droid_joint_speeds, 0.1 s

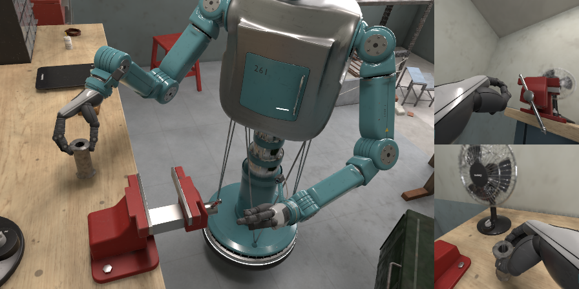R joints 40 19 -1 102 16 -81 61, 636 -301 1012, 45 47 -76, 72 -69 0, 29, tips 15 27 124, 21 71 125, 4 71 125. L joints 25 25 -45 80 47 30 34, 572 80 903, 57 -81 -15, -67 -36 -65, 0, tips 33 -78 95, 29 -110 121, 5 -40 64. Torso joints 303. Camera 1048 201 1520, -72 -29 -63, -43 90 8

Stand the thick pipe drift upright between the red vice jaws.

[0.26, -0.02, -0.08, -0.04, 0.12, -0.20, -0.08, 0.86, 0.000, 0.000, 0.000, 0.000, 0.000, 0.000, 0.000, 0.000, 0.000, 0.00, 0.00, 0.00, -0.01, 0.00, 0.00, 0.01, 1.00, 0.000, 0.000, 0.000, 0.000, 0.000, 0.000, 0.000, 0.000, 0.000, 0.000]
